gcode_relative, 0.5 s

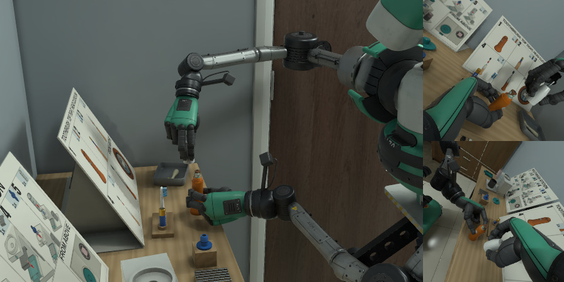R 524 -255 136, -1 -2 -100, 24 97 -2, 19, tips 14 30 124, 23 62 125, 7 65 125, -10 43 56, -22 42 51. L 506 -190 53, 50 -84 -21, -86 -52 0, 20, tips 17 -26 124, 25 -61 126, 8 -62 125, -10 -43 56, -22 -42 51. Base. Camera 536 848 562, -6 -94 -34, -100 6 -1

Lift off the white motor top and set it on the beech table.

T1 G91 G1 X2.8 Y-12.7 Z-43.3 A0.1 B-0.9 C-45.8 S3.9
T2 G91 G1 X0.0 Y0.0 Z0.0 A0.0 B0.0 C0.0 S5.4
